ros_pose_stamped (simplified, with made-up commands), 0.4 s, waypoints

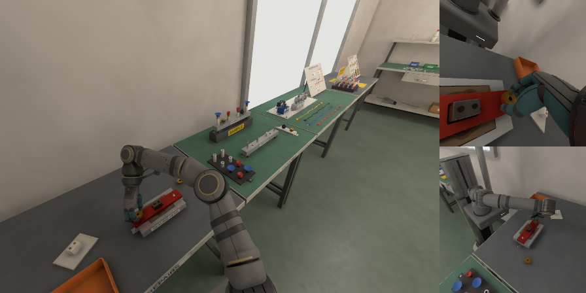R 479 159 70, 0 0 -100, -80 60 0, 21, tips 13 22 104, 17 56 105, 3 54 105. Base. Camera 15 112 625, 69 -44 -58, -54 -84 0
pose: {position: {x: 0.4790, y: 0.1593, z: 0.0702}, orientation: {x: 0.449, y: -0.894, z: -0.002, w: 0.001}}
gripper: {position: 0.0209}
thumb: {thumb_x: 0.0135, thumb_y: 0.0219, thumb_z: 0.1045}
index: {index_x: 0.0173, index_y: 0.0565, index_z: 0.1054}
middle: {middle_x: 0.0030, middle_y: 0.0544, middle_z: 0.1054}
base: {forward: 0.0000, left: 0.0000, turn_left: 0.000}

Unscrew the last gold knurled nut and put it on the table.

pose: {position: {x: 0.4783, y: 0.1591, z: 0.0753}, orientation: {x: 0.464, y: -0.886, z: 0.000, w: 0.002}}
gripper: {position: 0.0066}
thumb: {thumb_x: 0.0125, thumb_y: 0.0329, thumb_z: 0.1015}
index: {index_x: 0.0173, index_y: 0.0465, index_z: 0.1024}
middle: {middle_x: 0.0035, middle_y: 0.0487, middle_z: 0.1031}
